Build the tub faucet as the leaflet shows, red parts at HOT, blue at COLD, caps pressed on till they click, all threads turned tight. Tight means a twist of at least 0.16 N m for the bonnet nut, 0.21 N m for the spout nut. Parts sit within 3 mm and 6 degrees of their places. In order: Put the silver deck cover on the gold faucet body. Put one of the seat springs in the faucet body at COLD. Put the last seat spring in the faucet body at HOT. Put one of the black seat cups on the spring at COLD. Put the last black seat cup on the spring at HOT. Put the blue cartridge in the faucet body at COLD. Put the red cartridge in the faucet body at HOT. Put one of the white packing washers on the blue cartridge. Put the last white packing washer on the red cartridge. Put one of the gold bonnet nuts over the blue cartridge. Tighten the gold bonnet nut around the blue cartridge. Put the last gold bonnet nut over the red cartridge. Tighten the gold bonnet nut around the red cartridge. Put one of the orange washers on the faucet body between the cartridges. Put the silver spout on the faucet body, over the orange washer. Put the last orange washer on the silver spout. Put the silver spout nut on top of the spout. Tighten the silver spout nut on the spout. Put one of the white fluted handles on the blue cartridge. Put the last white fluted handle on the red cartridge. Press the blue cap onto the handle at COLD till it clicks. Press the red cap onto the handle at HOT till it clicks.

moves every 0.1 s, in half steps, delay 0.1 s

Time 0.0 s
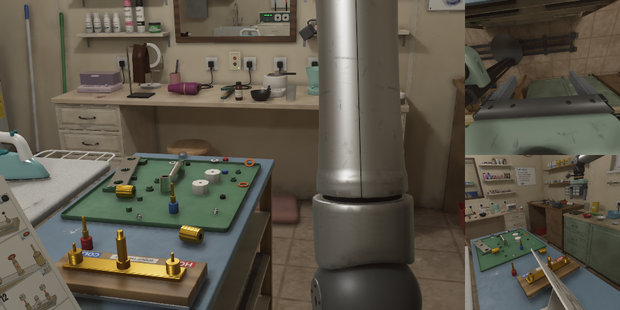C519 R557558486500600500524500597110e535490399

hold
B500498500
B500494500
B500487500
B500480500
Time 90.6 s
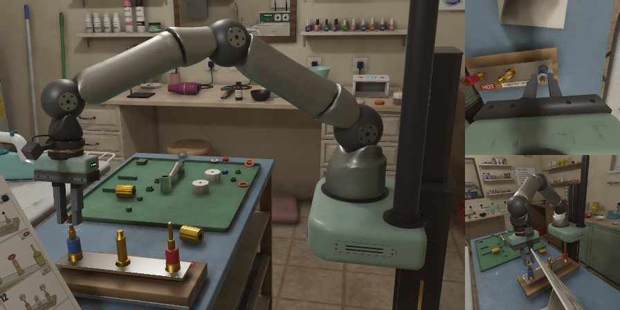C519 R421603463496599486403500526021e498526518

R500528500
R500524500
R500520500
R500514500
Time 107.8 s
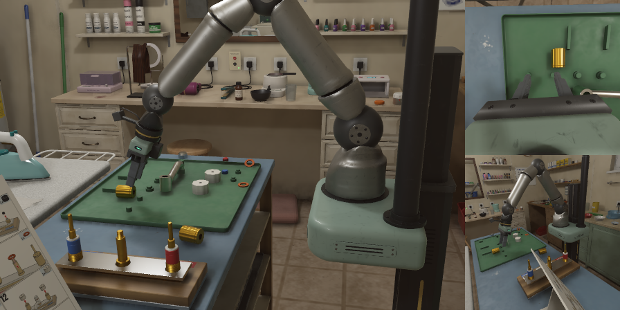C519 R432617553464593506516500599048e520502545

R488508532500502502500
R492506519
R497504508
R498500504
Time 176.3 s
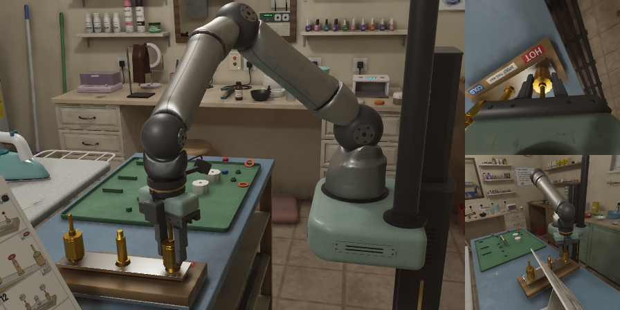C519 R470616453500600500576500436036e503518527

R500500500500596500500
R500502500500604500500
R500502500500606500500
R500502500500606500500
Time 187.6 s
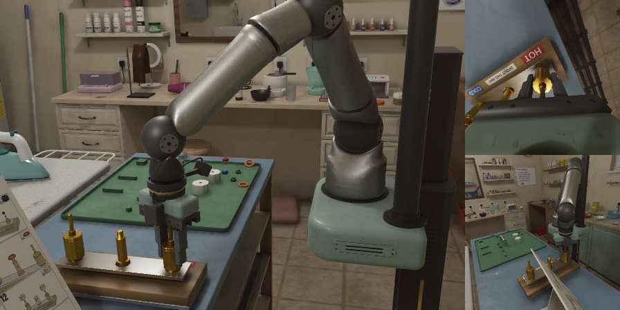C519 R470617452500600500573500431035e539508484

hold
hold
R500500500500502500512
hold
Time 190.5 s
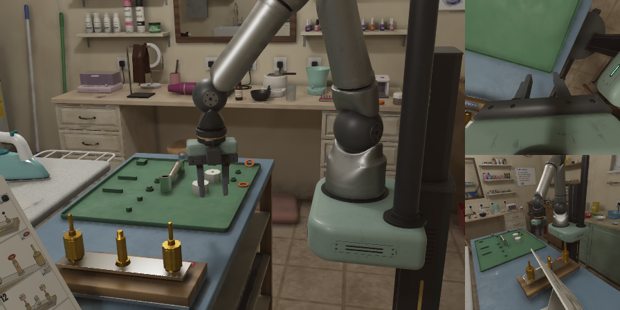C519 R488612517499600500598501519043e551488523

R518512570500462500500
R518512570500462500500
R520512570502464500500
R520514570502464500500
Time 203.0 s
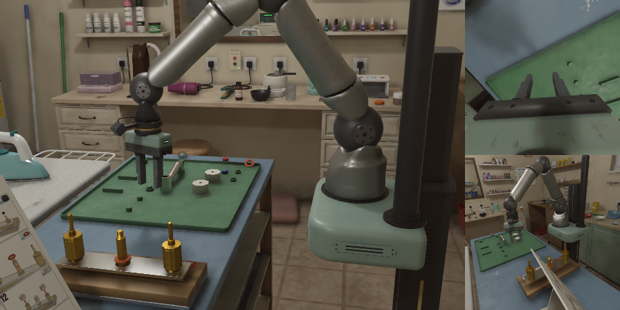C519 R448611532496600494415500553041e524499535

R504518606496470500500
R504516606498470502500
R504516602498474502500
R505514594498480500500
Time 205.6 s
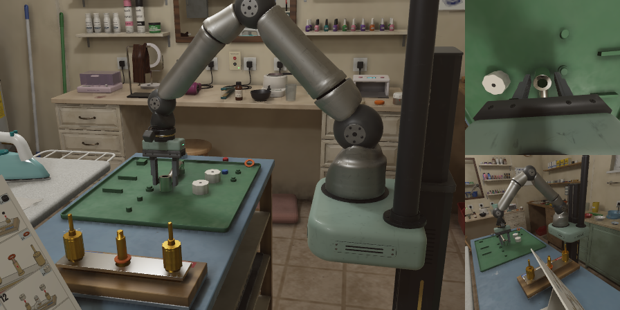C519 R450629574498599490402501522048e514510559

R500508500
hold
R500502500
R500500500500500500474
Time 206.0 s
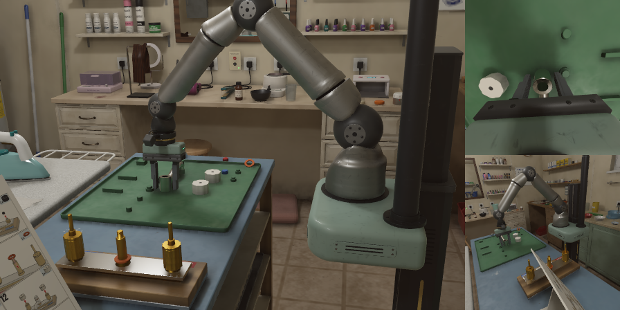C519 R450631574499599490402501522048e514510560

hold
hold
R500500500
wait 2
R500484500
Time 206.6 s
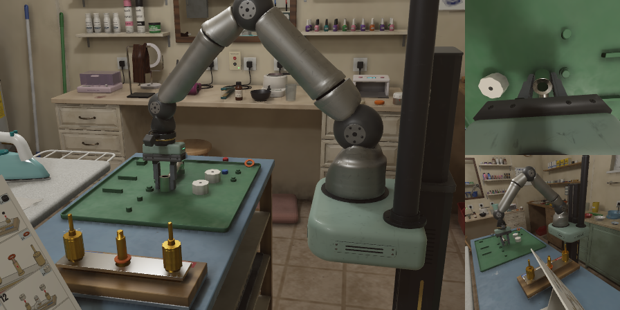C519 R450631574499599489402501522034e514510560

R500470496
R499464478
R499466454
R496466428502500500500
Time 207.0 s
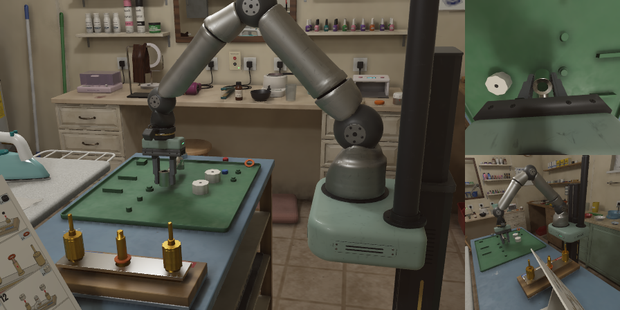C519 R450626572498599489402501522034e516508558

R495470408
R496472396504500500500
R496474394e509484439
R496476394504500498500
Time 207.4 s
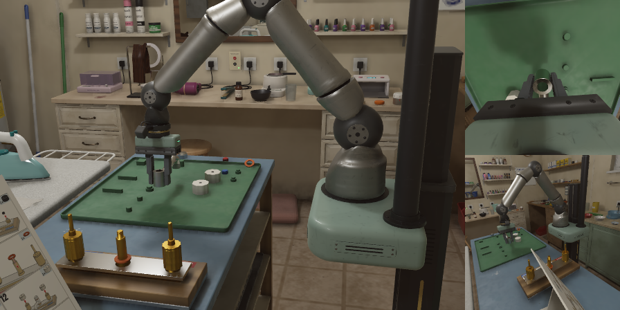C519 R449620553498600491402500522034e519503548

R494476394504500498500
R496474394504498500500
R495474392504498500500
R495476392
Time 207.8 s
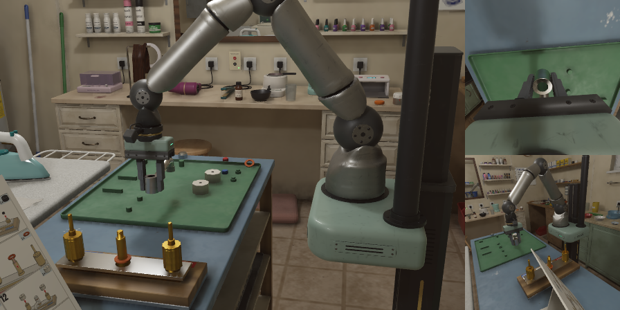C519 R448614529499600493402501522034e521501536

R493476392504500500500
R496476394
R495476392504498500500
R496474394
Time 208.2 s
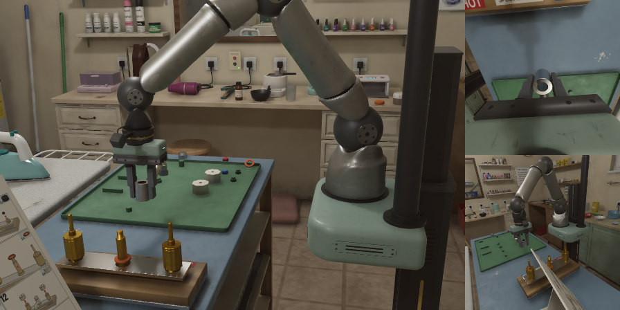C519 R447609505499600496402500522034e522501526

R494474394504500500500
R494476394
R496478394504500500500
R496480400e492524447
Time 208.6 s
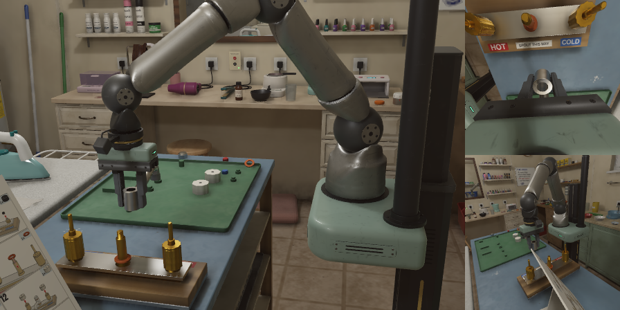C519 R446603482500600498402500521034e520504516

R495484410
R496492432500498500500
R497500454
R499504472
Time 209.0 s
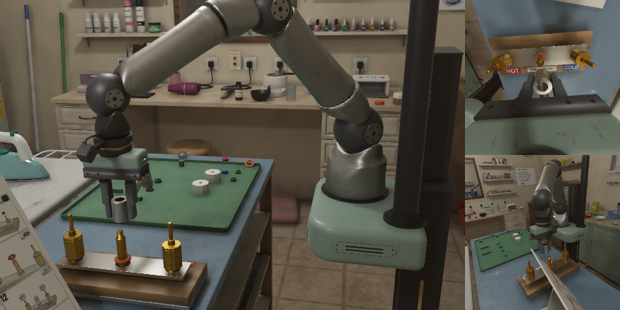C519 R445600463500600500402500521034e518509506

R500506486
R499502494
R500500498
hold
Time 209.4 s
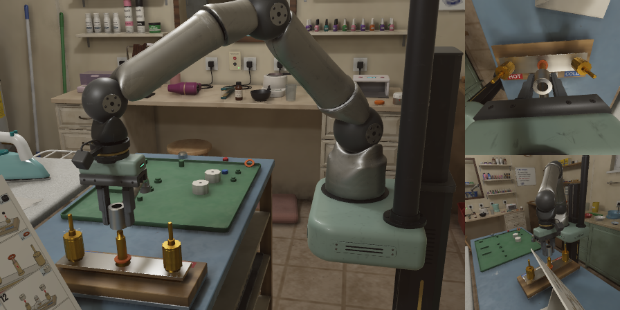C519 R445601458500600500402500520034e517511504

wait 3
R500500500502500500500
hold
hold
R500498502
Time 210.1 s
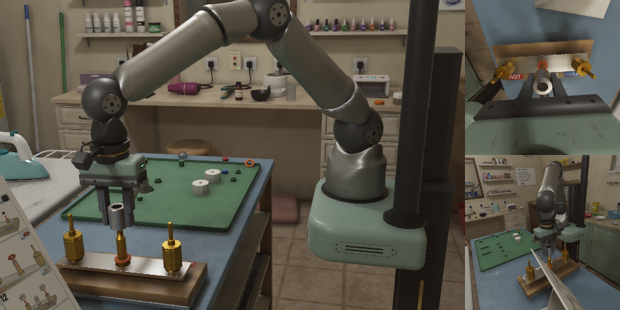C519 R445601458500600500402500520034e517511504

hold
hold
R500512500
R500524500502502500500
R500526502
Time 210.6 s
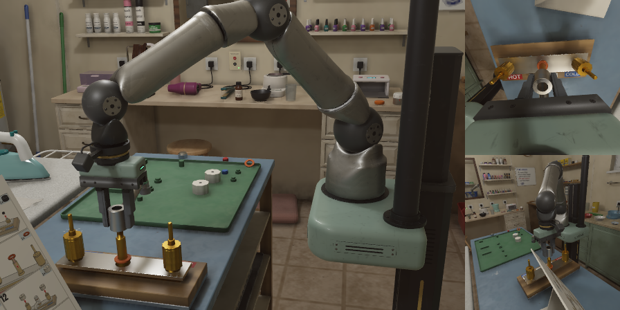C519 R445603458500600500402500521034e517511504

R502522502
R500516500
R500512500
hold
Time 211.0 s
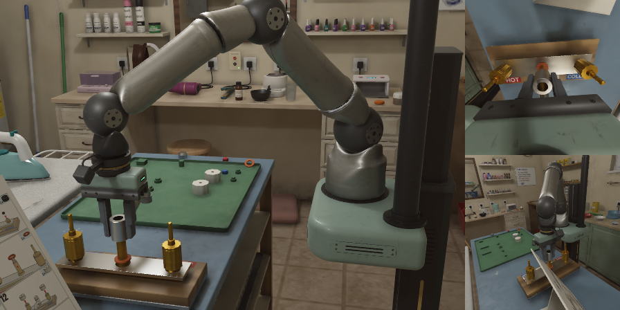C519 R445608458500600501402500521034e515513503

hold
hold
hold
R500510500
R500522500
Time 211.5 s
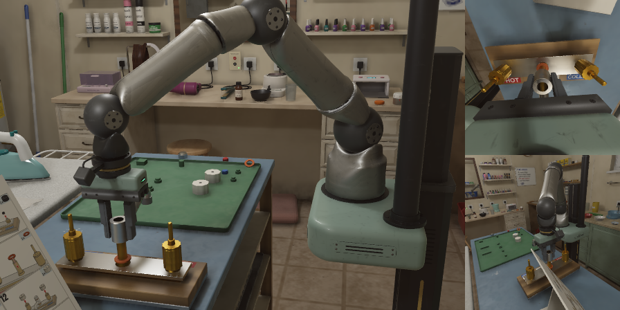C519 R445608459500600500402500521034e515513503

R500528500
R500528500
R500526500
R500524500
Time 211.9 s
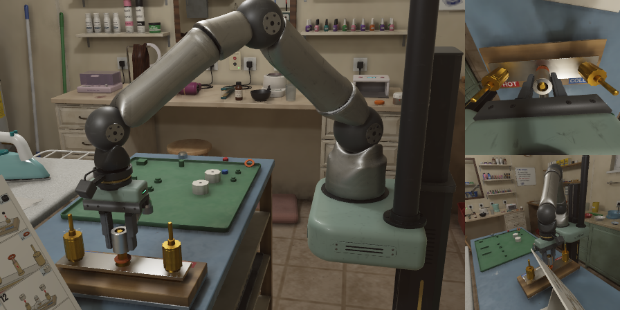C519 R445614459500600501402500521034e514515502

R500518500
R500512500
hold
hold
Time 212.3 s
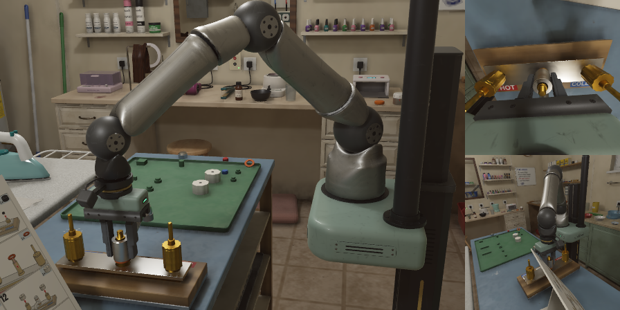C519 R445618458500600501402500521034e512517501

hold
R500502500500500500512
hold
hold
hold
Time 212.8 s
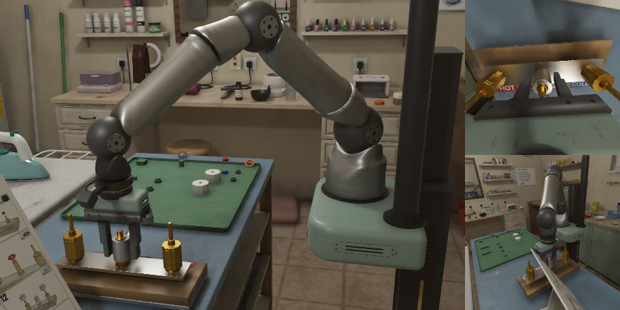C519 R445618458500600500402500521046e512517501

R500490502
R500472502
R500448500
R500428500
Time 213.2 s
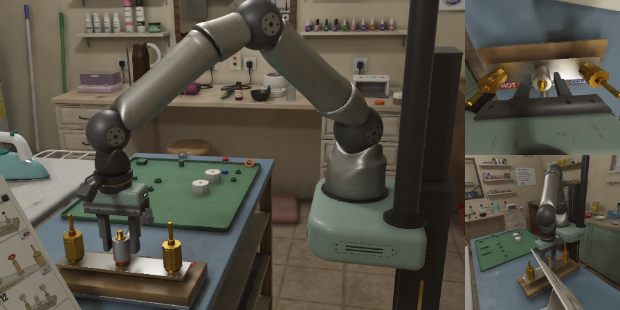C519 R445614459500600501402500521046e513515502

R502422504
R505434511
R514454533
R525472559502500500500
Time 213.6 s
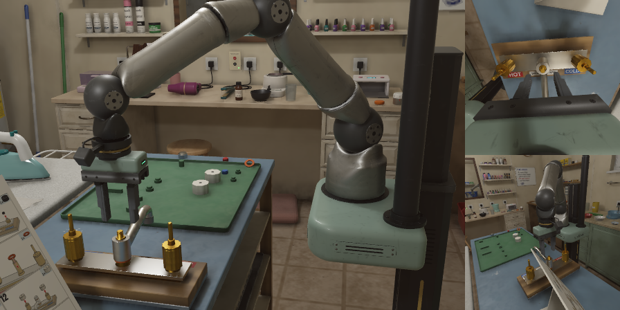C519 R446599461500600500402500521046e518510505

R534488583506500499500
R539502594508500497500
R542512602510500497500e538468530
R542516604512500497500
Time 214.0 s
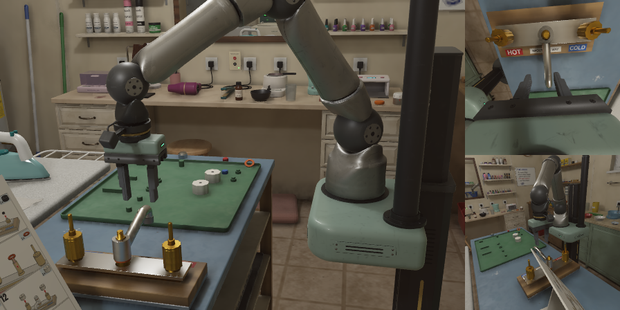C519 R454597479501600505402500521046e525502513

R542516602512500497497
R540516602514500496500
R542516602514500496500
R542516602512500497500
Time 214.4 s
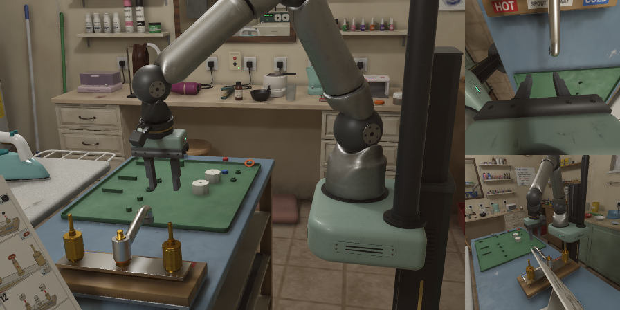C519 R463601502503599514402500521043e533496519

R542516602512500497500
R542516602514502496500
R542516600514502498500
R542516602512500499500
